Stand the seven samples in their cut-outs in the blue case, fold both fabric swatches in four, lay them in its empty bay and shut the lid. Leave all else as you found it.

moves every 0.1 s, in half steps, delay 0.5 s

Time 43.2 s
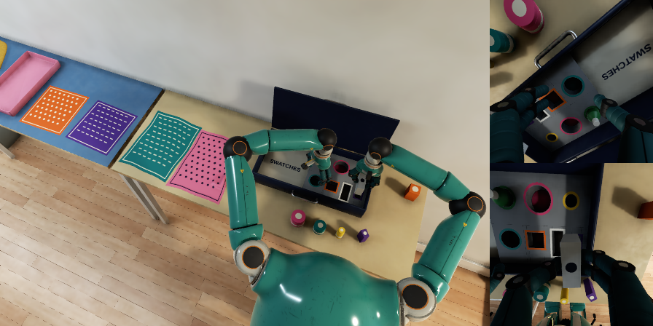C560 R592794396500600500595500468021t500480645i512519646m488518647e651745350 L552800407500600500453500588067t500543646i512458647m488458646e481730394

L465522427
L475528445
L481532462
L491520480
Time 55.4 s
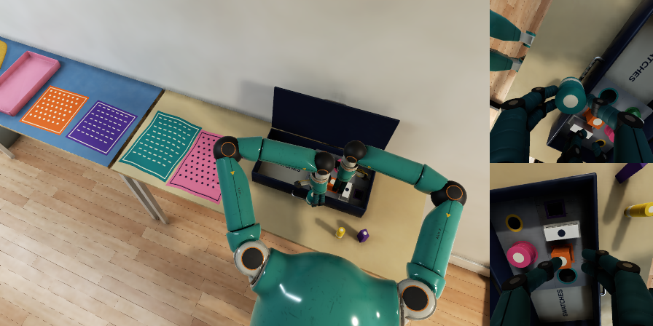C560 R576798395499600501453500412029t500477644i512524646m488523646e638742357 L547794386499600499486501599037t500528645i512473647m488473647e474724390

R462506413497532500500 L513530541
R469514431497522500500 L503520523
R482522452499512501500
R494518475
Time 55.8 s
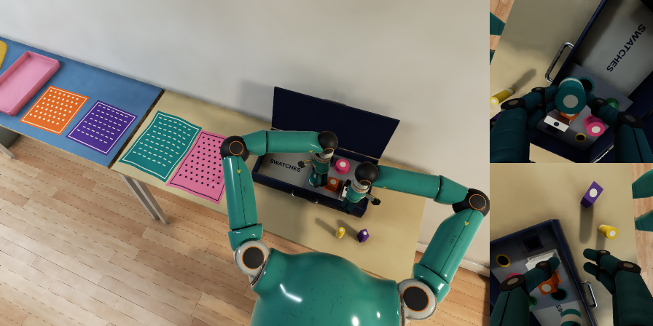C560 R580798374500600501436501423035t500473645i512526647m488526647e650738349 L553795405499600499486501599037t500528645i512473647m488473647e478727392

hold
hold
hold
hold
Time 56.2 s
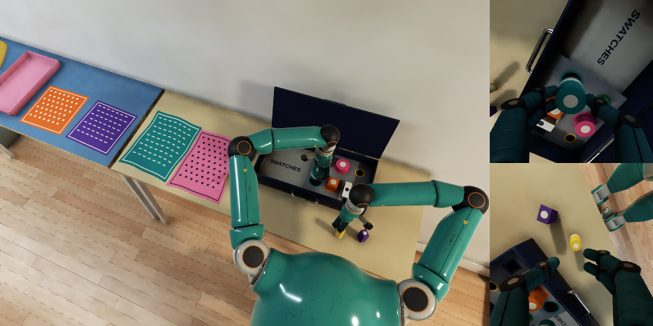C560 R574801357500600501422501438035t500473645i512526647m488526647e648736350 L555800413499600499486501599037t500528645i512473647m488473647e484731395

R501520501 L500522500500502497500
R503542503 L501544501501502496500
R503548503e502522507 L501546501501500496500
R501544501t500503500i500496500m500496500 L500536500
